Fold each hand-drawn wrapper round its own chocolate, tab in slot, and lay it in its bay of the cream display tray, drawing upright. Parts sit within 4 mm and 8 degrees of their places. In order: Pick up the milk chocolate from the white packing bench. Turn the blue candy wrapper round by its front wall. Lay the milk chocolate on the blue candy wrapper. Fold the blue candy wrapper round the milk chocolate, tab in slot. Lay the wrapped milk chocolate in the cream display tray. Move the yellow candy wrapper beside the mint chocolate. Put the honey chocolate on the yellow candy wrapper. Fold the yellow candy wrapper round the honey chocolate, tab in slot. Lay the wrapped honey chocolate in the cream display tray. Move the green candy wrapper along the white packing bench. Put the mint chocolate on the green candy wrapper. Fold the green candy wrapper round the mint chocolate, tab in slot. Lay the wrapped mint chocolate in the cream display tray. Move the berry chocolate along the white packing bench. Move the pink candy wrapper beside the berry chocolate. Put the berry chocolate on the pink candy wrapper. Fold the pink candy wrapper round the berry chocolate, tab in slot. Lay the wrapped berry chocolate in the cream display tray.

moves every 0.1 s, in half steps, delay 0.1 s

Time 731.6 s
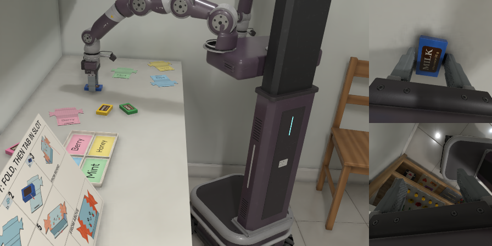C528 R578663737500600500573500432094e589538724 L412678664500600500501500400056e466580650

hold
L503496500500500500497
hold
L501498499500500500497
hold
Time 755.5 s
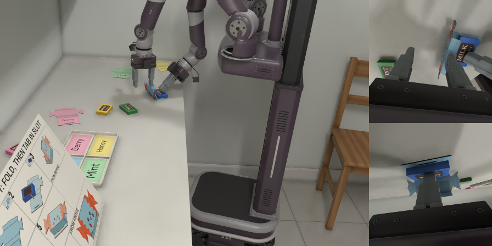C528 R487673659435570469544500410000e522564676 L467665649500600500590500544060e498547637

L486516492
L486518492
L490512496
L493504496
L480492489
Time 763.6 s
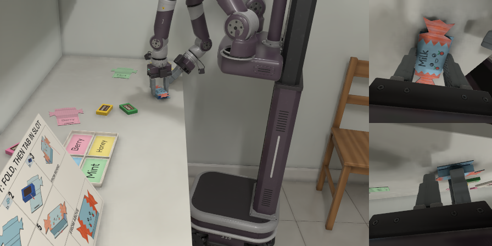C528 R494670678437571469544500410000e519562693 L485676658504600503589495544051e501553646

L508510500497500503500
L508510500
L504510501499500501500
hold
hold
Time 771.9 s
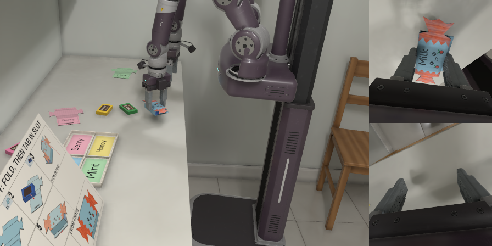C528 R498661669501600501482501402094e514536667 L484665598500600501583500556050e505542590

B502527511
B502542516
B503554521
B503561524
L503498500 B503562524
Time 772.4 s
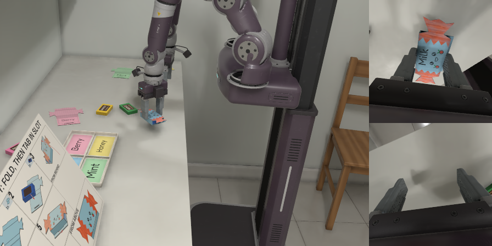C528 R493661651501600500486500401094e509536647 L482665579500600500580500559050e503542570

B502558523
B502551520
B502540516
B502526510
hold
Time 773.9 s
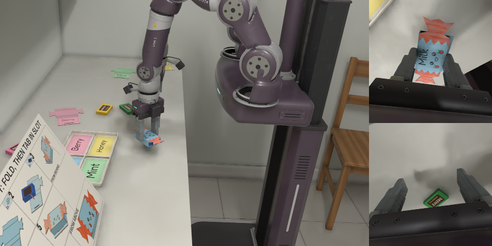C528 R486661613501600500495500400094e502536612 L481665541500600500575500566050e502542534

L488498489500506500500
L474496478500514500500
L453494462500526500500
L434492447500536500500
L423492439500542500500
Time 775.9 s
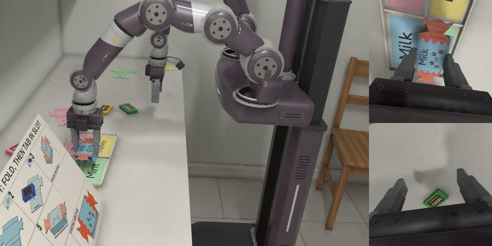C528 R486661613501600501495501400094e502536612 L437663510499600500600501498050e488556512

L440516483500500508500
L440518483499500507500
L453522486499500507500
L468526490
L486526495
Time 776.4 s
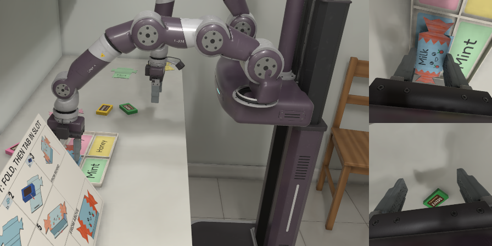C528 R485661613501600501495501400094e502536612 L423668506494600500600506498050e483569510

L496524499
L501518501
L501510501501500501509
hold
hold
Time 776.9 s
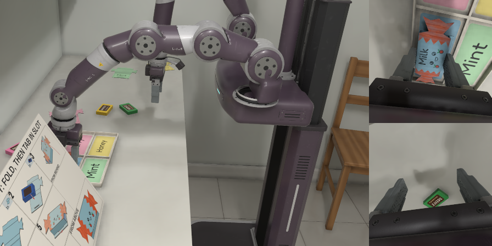C528 R486661613501600501495501400094e502536612 L422674506493600501600507498060e482576509

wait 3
L503496500
L503488500
L503480500
L503464500
L500454500
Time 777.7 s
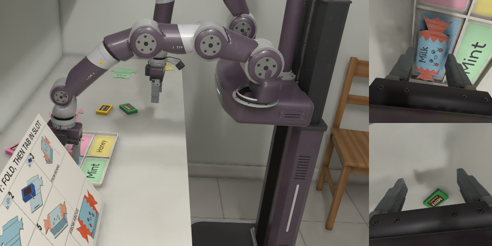C528 R486661613501600501495501400094e502536612 L422672506493600501600507498059e482574509

L500458500
L503470500
L503484500
hold
hold
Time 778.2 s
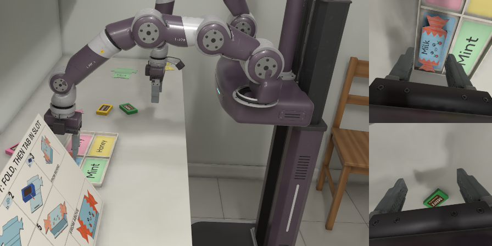C528 R486661613501600501495501400094e502536612 L422663506493600501600507498059e483567509

hold
R502500545500516508491 L520498502500510500503
R501500593501532514482 L543496501500524500508
R502500619501542517500 L572492504499544499500
R504500623504548517491 L595492506500560497506
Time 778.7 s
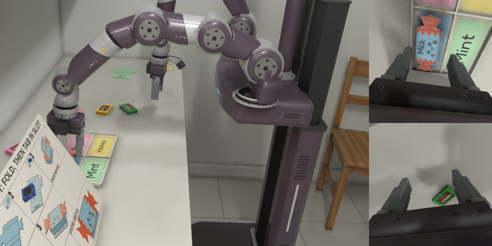C528 R485662622496600501484500401076e503536618 L425664506493600501599507490067e484564509

R501498626505546518500e519506583 L609494505498568496500e518466498
R501496629508542518491e513502550 L613496504498570496506e534442499
R504498629511538518500 L615494502498572496500
R505498627512536516491 L615494502498570496506
R506500626511532515500 L615496502498570496500
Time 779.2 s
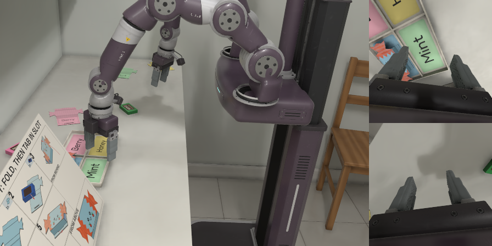C528 R485662653483598510448500414058e509538638 L452662507496600502577504436079e493548509

R505498627513530515491 L613494504497570497506
R506498626515528514500 L612494503496570496500
R505498624515528514491 L606496503496568496503
R505498624516524512500 L585496502498554496500
R505496624516522512491 L558498502500536497500
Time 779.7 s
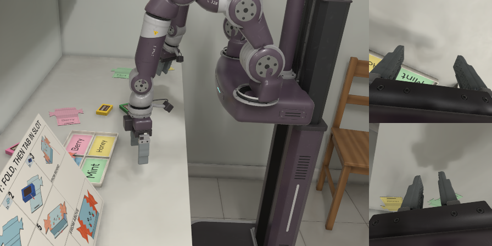C528 R486663684476594525428499431031e516543653 L480662508499600500525501403094e503539509

R505496624516522512500 L530498500499518499500
R506496623516520512491
R506496623517518511500
R508496621517516511494
R508494621517514511500
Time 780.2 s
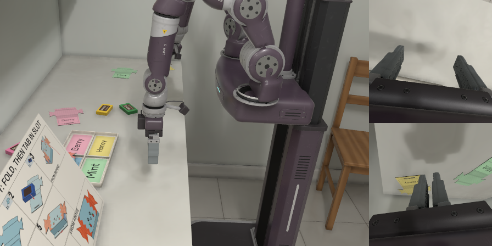C528 R487663716473587541417500445013e521551665 L488661508500600500509500400094e505537510

R509494617516514509495
R507494593514510508500
R504494564512506505500
R504494531
R503496511504502501500
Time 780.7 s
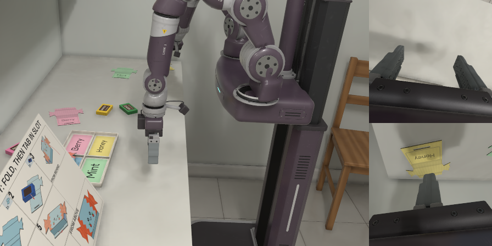C528 R488663740471580553412500453000e524561673 L488661509500600500509500400094e505537510

hold
hold
hold
R501496499
R500494497 L503500497
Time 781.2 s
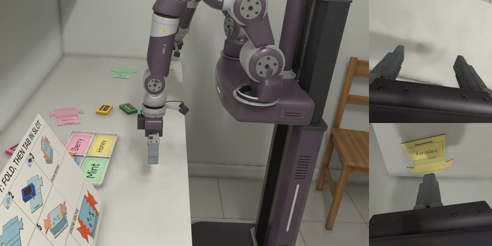C528 R489663743472579555411500454000e524562674 L488661508500600500509500400094e505537510

R501494496
R501496496 L501500496
hold
hold
hold
R499504507
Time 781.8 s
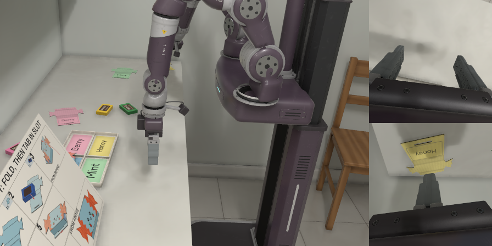C528 R488662743472579555411500454000e524562673 L487661508500600500509500400094e505537509

R494512516
R487526529
R483536539
R483542542500502500500
R485538537
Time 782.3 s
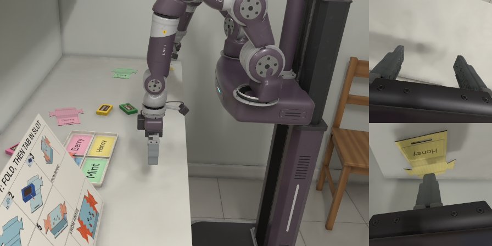C528 R486668749472579555411500454000e523570676 L487661508500600500509500400094e505537509

R490528526
R495518514
R499508504
hold
hold
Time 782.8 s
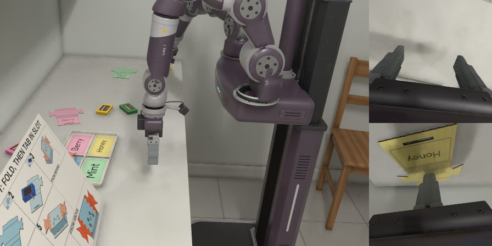C528 R483675755472579554411500455000e522582678 L487661508500600500509500400094e505537509

hold
R501500499
R501504499
R501506499
R503506497
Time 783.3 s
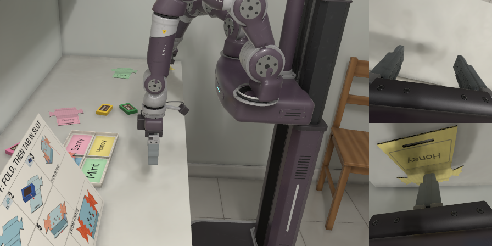C528 R483676755472579555411500455000e522583678 L487661508500600500509500400094e505537509

R503506497
R501506499
R501508499
R501496499
hold
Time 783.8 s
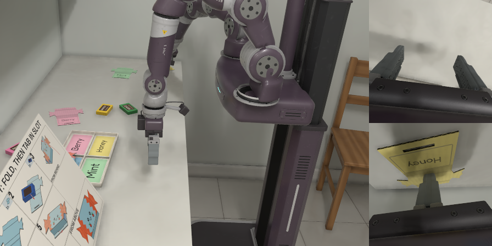C528 R483677755472579555411500455000e522585678 L488661508500600500509500400094e505537509

hold
hold
hold
hold
R503500500
R503504500
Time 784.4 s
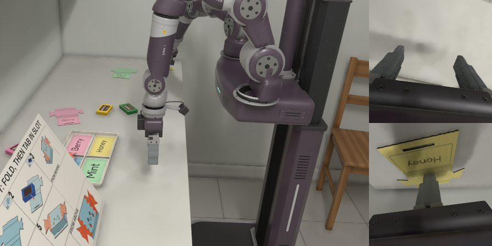C528 R483677755472579555411500455000e522584678 L487661508500600500509500400094e505537509

R504504496
R508504488e499490504 Le501500501
R515504475500498500500e499476504 Le503500503
R521504462
R525504449
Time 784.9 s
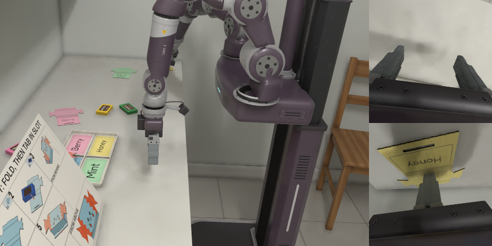C528 R484677754471578556411500454000e522582678 L488661508500600500509499400094e505537510

R527506441
R530506438
R530506438
R529506445
R524506454
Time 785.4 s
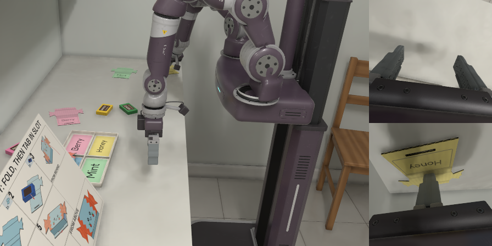C528 R490677740471577557411500454000e523573676 L487661508500600500509500400094e505537509

R517506467
R510506477
R508506486
hold
hold
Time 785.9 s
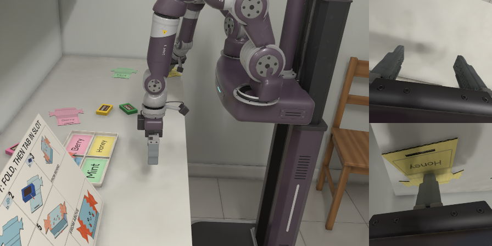C528 R493677734471578556411500454000e523569675 L488661508500600500509500400094e505537510

hold
R505494494
R504482493
R501458499
R501440496499498499510
R498442479496496499507
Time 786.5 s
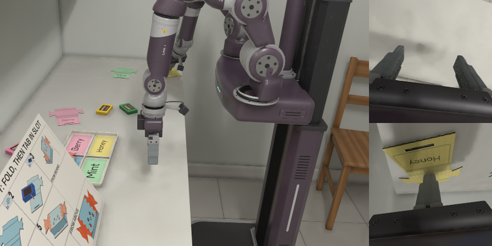C528 R494674733472578555411500454000e524566674 L487661508500600499509499400094e506537509

R494456456493494496509
R487476426487490493500
R483490403484486491513
R480498389483484489500
R480500386483482489511
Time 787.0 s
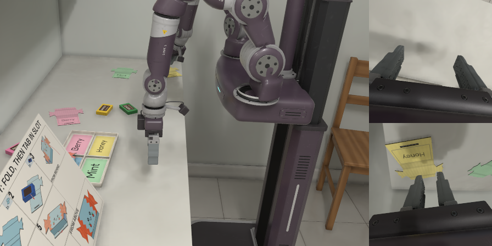C528 R491664719472584547415500448025e522553667 L487661508500600500509499400094e506537509

R481500385482480487500
R481500385482478487511
R481500385482476487500
R481500385482476487510
R481498385484474485500
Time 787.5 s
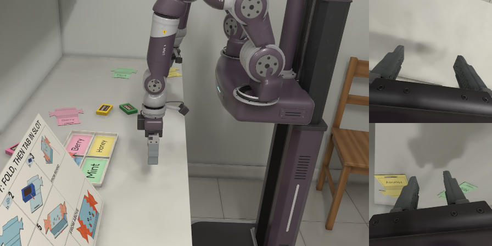C528 R486664690475592529425501433047e515546656 L487661508500600500509500400094e506537510

R480498383485472484511
R481498382485470484500
R483498383485470484510
R483498383488468484500
R482498380489466482511
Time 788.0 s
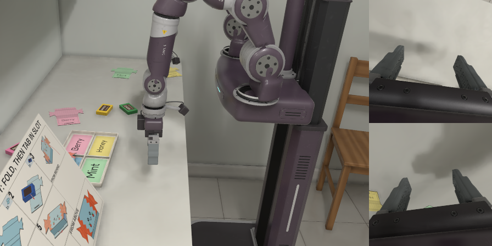C528 R481664665482597513442500419079e508541643 L487661508500600500509500400094e506537510

R482498380491464481500
R483496386491468481505
R488498410492490485500
R493498437493518490500
R496498466496536496500
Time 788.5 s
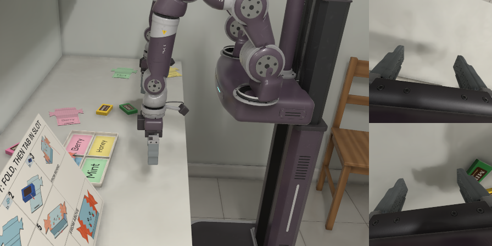C528 R477664635498600502465501406094e500540627 L487661508500600500509500400094e506537510

R498498487497540500500
R500500497497542500500
R501500499497542500500
R501498499500538500500
R503498500500532500500
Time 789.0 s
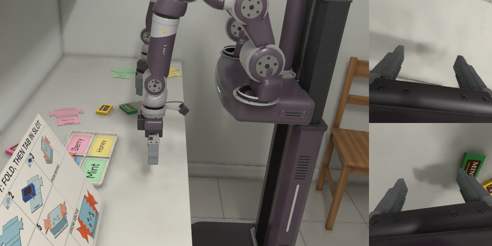C528 R476664631500600500435500424094e499541624 L488661508500600500509500400094e506537509

R503498500500520500500
hold
hold
hold
hold
hold
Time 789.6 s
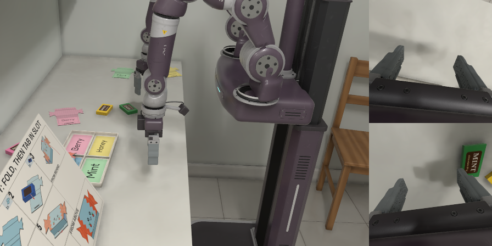C528 R476664631500600500424500435094e499541624 L487661508500600500509500400094e506537509

R501500501
hold
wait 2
B500496499
B499486494
B498471488
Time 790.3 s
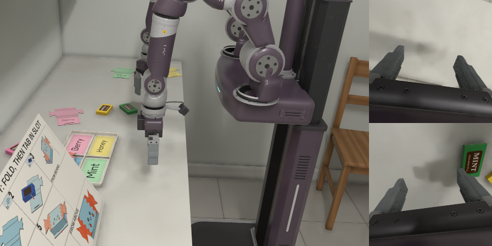C528 R476664631500600500424500435094e499541625 L487662508500600500509500400094e506537510

B497457482
B497447478
B496441476
B496440476
B496444477
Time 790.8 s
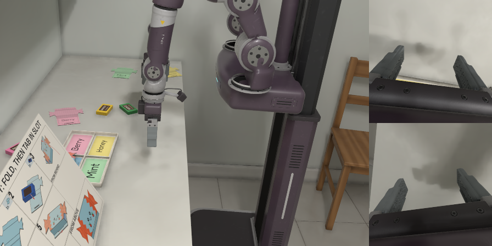C528 R482664660500600500420500440094e504541652 L485661537500600500502500400094e504537537

B496453480
B497465485
B499480492
B500489496
B501486494
